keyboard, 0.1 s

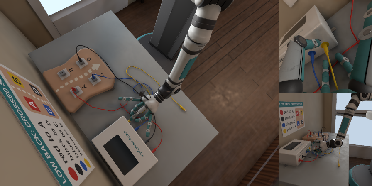R 55 758 93, -73 35 -59, 27 94 22, 53, tips 0 -34 146, 112 -36 130, 20 28 147, -21 28 146, -109 -35 133. Base. Camera 804, 11 95 28, 99 -11 0

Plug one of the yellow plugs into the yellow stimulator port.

> d1 r2 z2
